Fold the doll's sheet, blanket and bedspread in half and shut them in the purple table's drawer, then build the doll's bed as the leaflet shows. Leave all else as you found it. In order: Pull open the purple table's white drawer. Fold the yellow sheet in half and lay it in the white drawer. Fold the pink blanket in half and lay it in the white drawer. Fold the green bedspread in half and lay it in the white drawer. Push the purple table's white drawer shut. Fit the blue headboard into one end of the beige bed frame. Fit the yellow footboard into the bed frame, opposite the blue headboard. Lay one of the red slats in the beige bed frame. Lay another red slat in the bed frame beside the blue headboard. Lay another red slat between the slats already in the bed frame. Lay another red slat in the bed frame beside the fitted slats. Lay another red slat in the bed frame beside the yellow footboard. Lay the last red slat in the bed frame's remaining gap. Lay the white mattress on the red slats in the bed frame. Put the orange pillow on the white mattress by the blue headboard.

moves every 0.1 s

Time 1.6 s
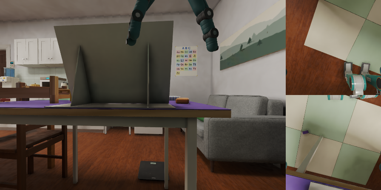C500 R519474301500600501404500473126t500425646i512574647m488574647e590431317 L408494305500600501597500526126t500575645i512426647m488426647e370449241 E485501

hold
R500499500 L500498500
R500495499e498501504 L500494500e500499501
R500489499e496500506 L500490500e500497501
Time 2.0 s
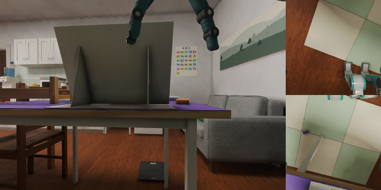C500 R519473301500600501404500473126t500425646i512574647m488574647e589432318 L408494305500600501597500526126t500575645i512426647m488426647e370450241 E485501

R500485500e496496505 L500486500e500492501
R500482500e497491503 L500481500e501488501
R500478500e497487502 L500477500e501485501
R500474500e496485501 L500473499e501484501
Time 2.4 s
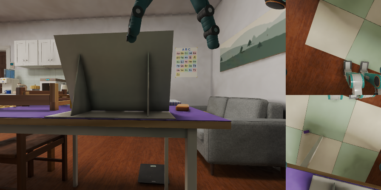C500 R519472301500600501404500473126t500425646i512574647m488574647e588437319 L408493305500600501597500526126t500575645i512426647m488426647e371453242 E485501

R500473500e496484501 L500473500501500500500e501484501
R500477499e497484500 L500477500e501483501
R500478499501500500500e498483499 L500478500e502482501
R500481500e499484499 L500480500e502483501
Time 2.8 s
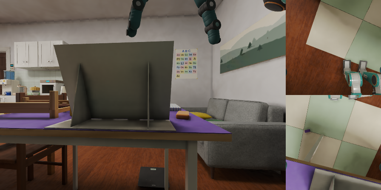C500 R519471300500600501404501473126t500425646i512574647m488574647e587437318 L408491305500600502597499526126t500575645i512426647m488426647e371453242 E485501

R500480500e499485499 L500480500e502484501
R500482500e499486499 L500482500e501485501
R500482500e500485499 L500482500e501485501
R500480500e499483499 L500479500e502483501
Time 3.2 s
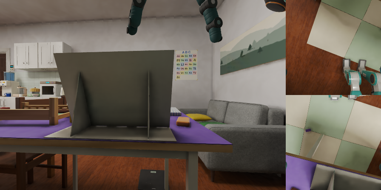C500 R519470300500600502404501473126t500425646i512574647m488574647e586439317 L408490304500600501597499526126t500575645i512426647m488426647e372456241 E485501

R500479500e499482498 L500478500e502481500
R500482500e500483498 L500482500e502482499
R500480500e500482497 L500481500500500501500e502482500
R500481500e501483497 L500481500e502482499
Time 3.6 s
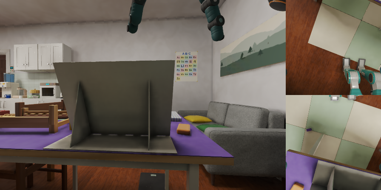C500 R520470299500600502404501473126t500425646i512574647m488574647e586440315 L408490303499600502597500526126t500575645i512426647m488426647e373456240 E485501

R500483499e501484497 L500483500e501484499
R500483499e501484497 L500482500501500500500e501484498
R500481500501500500500e501482496 L500481500e501482498
R500480500e501482496 L500480500e502481498
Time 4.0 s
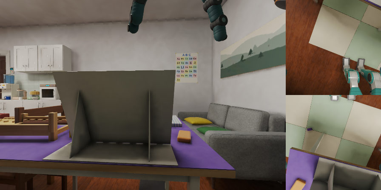C500 R520470297500600503404501473126t500425646i512574647m488574647e587441313 L409490302499600502597500526126t500575645i512426647m488426647e374457238 E485501

R500481500e502481495 L501480500e503480498
R500480500e502479493 L501479499e504479497
R500478499e503478492 L500478499e504477496
R500480499e502481492 L500480500e505479497
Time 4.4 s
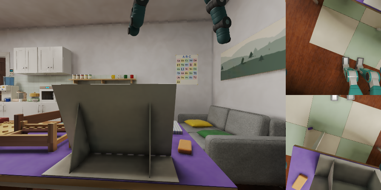C500 R520473296500600503404501473126t500425646i512574647m488574647e588443308 L409492300499600502597500526126t500575645i512426647m488426647e376459236 E485501

R501482500500500500500e502483491 L500482500e506480497
R500480501e504480488 L500480500e507478495
R500485501e503482487 L500485500e508480494
R500490501499500500500e503487488 L500491500499500500500e509484496
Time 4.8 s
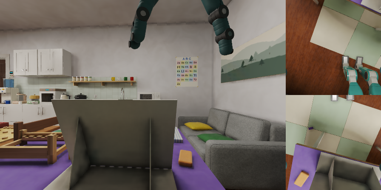C500 R521478295500600502404501473126t500425646i512574647m488574647e589448303 L410498299499600502597500526126t500575645i512426647m488426647e380463233 E485501

R500495502e501495492 L499497501e507492498
R499501503499500500500e498503499 L499503502499500500500
R499502502e498505502 L500503502499500500500
R500500500500500500500 L500500500
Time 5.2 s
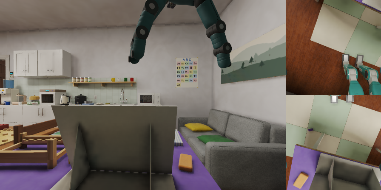C500 R520482296500600500404500473126t500425646i512574647m488574647e589452301 L409503300500600500597500526126t500575645i512426647m488426647e382465233 E485501

hold
hold
hold
E512505
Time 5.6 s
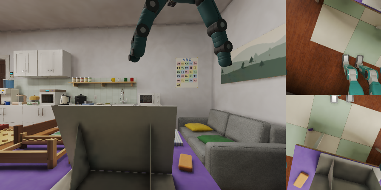C500 R521482295500600501404500473126t500425646i512574647m488574647e589452301 L409502299500600500597500526126t500575645i512426647m488426647e382465233 E485501

E537515
E571529
E604543
E628553
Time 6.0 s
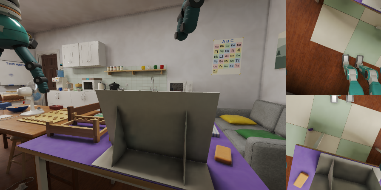C508 R540479287500600501400500503126t500425646i512574647m488574647e607449272 L435499325500600501600500495126t500575645i512426647m488426647e388462270 E503508

E641558
R500499500 E640558
E627552
E601542
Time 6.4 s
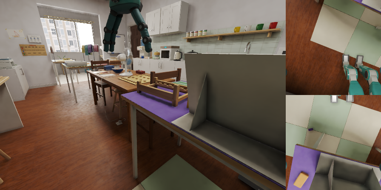C522 R566474259501600500418500557126t500425646i512574647m488574647e613444209 L499494348500600501581500441126t500575645i512426647m488426647e430457327 E536522

E566527
L500499500
hold
hold
